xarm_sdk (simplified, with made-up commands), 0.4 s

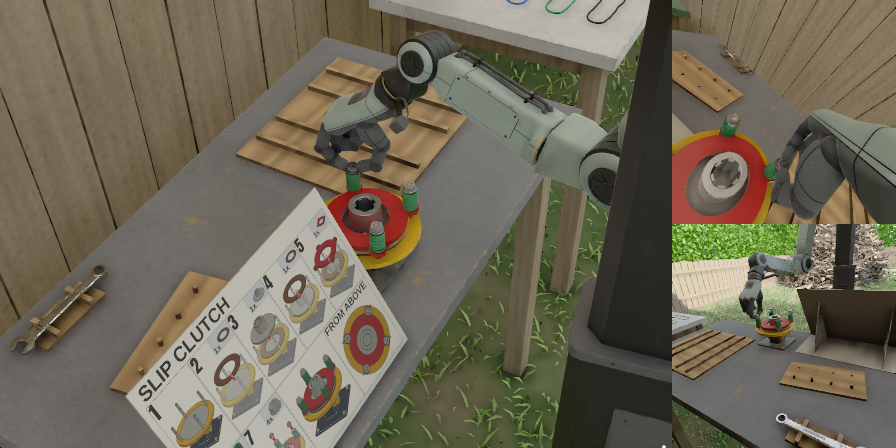R 226 553 144, -1 0 -100, -1 100 0, 6, tips 21 37 129, 24 72 131, 8 53 77, -13 50 69. Base. Camera -866 82 1149, 66 31 -69, 37 -93 -6
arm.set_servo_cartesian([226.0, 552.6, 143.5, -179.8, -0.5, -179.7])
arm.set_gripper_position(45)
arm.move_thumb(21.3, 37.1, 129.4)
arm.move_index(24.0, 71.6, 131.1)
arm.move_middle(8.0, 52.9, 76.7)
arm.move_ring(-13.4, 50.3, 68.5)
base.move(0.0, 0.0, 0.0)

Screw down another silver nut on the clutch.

arm.set_servo_cartesian([225.9, 550.6, 143.4, -180.0, -0.1, -207.1])
arm.set_gripper_position(0)
arm.move_thumb(24.1, 52.1, 121.8)
arm.move_index(27.1, 57.1, 122.6)
arm.move_middle(8.0, 53.9, 75.3)
arm.move_ring(-13.4, 51.2, 66.9)
